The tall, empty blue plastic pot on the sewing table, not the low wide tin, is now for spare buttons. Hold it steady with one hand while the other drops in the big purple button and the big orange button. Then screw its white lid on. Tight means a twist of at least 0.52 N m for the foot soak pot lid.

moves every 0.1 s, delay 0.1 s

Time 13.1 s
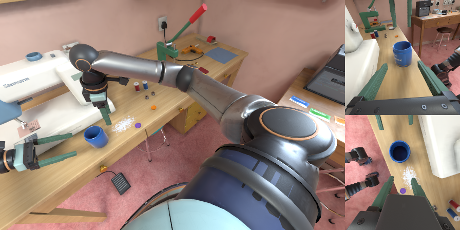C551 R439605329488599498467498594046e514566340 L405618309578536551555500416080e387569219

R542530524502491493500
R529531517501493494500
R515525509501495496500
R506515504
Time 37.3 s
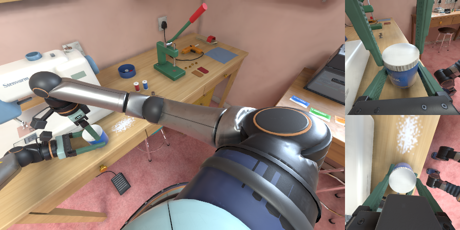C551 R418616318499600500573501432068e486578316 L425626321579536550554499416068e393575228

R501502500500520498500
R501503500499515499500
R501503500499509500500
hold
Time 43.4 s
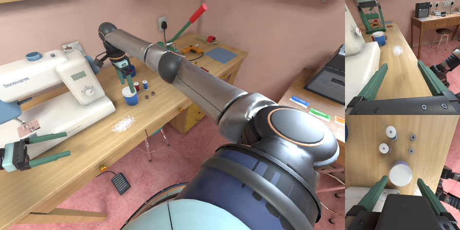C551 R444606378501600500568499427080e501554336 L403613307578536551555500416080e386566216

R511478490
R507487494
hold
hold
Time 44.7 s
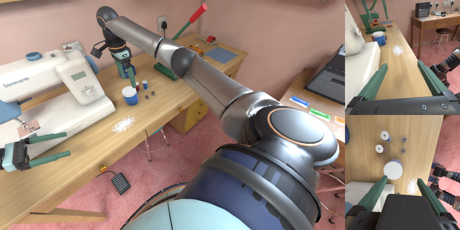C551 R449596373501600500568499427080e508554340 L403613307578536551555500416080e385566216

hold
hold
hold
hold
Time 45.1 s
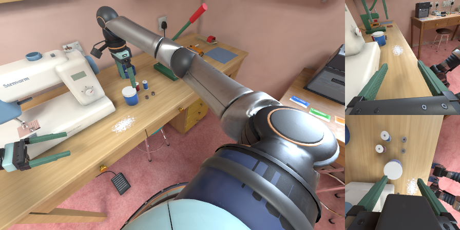C551 R449596373501600500568499426080e508554340 L403613307578536551555500416080e385566216

done
